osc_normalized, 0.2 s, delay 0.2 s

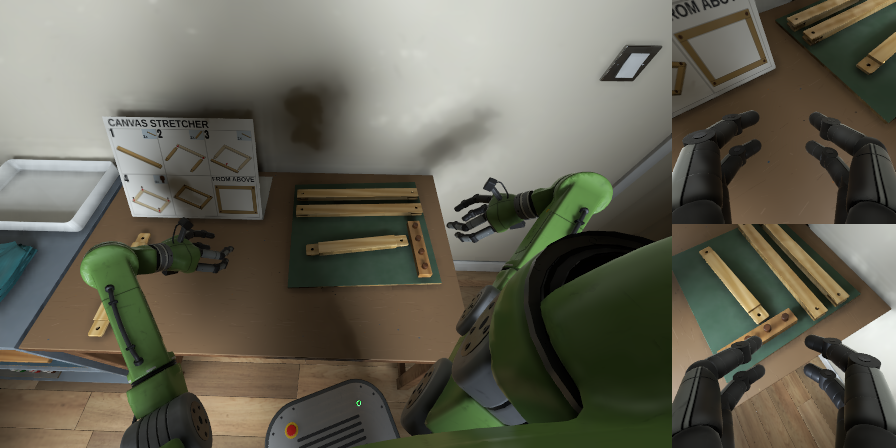R 413 -471 131, 47 40 -78, 64 -77 0, 46, tips 18 -31 147, 18 31 146, -18 31 146, -18 -31 146. L 562 151 87, 42 -53 -73, -80 -60 -2, 53, tips 18 35 146, 18 -35 146, -18 -34 146, -18 34 146. Base. Head -19 54. Camera 101 -24 728, 55 -19 -81, -32 -95 0

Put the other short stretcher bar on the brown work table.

[0.000, 0.000, 0.000, 0.000, 0.000, 0.000, 0.27, 0.000, 0.000, 0.000, 0.000, 0.000, 0.000, 0.000, 0.000, 0.000, 0.000, 0.000, 0.000, -0.050, -0.286, -0.002, 0.008, -0.002, -0.165, 0.15, 0.000, 0.000, 0.000, 0.000, 0.000, 0.000, 0.000, 0.000, 0.000, 0.000, 0.000, 0.000, 0.000, 0.000, 0.000, 0.000, 0.000]
